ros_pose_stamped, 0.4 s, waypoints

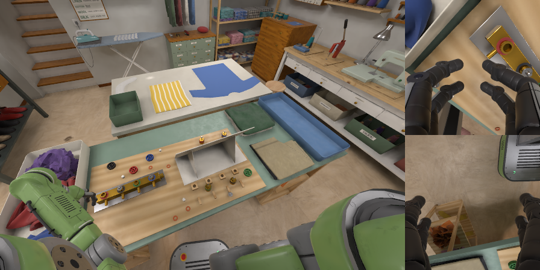R 106 -496 159, 0 0 -100, 0 100 0, 126, tips 18 -74 147, 18 74 147, -18 74 147, -18 -74 147. L 335 473 145, 0 -1 -100, 89 -46 0, 25, tips 18 21 147, 18 -21 147, -18 -20 147, -18 20 146. Base. Camera 108 -7 828, 64 -7 -76, -10 -99 0
right_pose: {position: {x: 0.1060, y: -0.4958, z: 0.1589}, orientation: {x: 0.000, y: -1.000, z: 0.000, w: 0.001}}
right_gripper: {position: 0.1261}
right_thumb: {thumb_x: 0.0184, thumb_y: -0.0739, thumb_z: 0.1467}
right_index: {index_x: 0.0184, index_y: 0.0737, index_z: 0.1467}
right_middle: {middle_x: -0.0184, middle_y: 0.0737, middle_z: 0.1467}
right_ring: {ring_x: -0.0184, ring_y: -0.0737, ring_z: 0.1467}
left_pose: {position: {x: 0.3350, y: 0.4727, z: 0.1448}, orientation: {x: 0.856, y: 0.517, z: -0.002, w: 0.003}}
left_gripper: {position: 0.0252}
left_thumb: {thumb_x: 0.0184, thumb_y: 0.0205, thumb_z: 0.1466}
left_index: {index_x: 0.0184, index_y: -0.0206, index_z: 0.1465}
left_middle: {middle_x: -0.0184, middle_y: -0.0202, middle_z: 0.1465}
left_ring: {ring_x: -0.0184, ring_y: 0.0202, ring_z: 0.1465}
base: {forward: 0.0000, left: 0.0000, turn_left: 0.000}

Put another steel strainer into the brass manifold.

right_pose: {position: {x: 0.1057, y: -0.4957, z: 0.1590}, orientation: {x: 0.000, y: -1.000, z: 0.000, w: 0.001}}
right_index: {index_x: 0.0184, index_y: 0.0736, index_z: 0.1467}
right_middle: {middle_x: -0.0184, middle_y: 0.0736, middle_z: 0.1467}
right_ring: {ring_x: -0.0184, ring_y: -0.0736, ring_z: 0.1467}
left_pose: {position: {x: 0.2448, y: 0.4875, z: 0.1437}, orientation: {x: 0.835, y: 0.550, z: -0.001, w: -0.001}}
left_gripper: {position: 0.0254}
left_thumb: {thumb_x: 0.0184, thumb_y: 0.0214, thumb_z: 0.1462}
left_index: {index_x: 0.0184, index_y: -0.0208, index_z: 0.1464}
left_middle: {middle_x: -0.0184, middle_y: -0.0198, middle_z: 0.1467}
left_ring: {ring_x: -0.0184, ring_y: 0.0197, ring_z: 0.1466}
base: {forward: 0.0002, left: 0.0000, turn_left: 0.000}
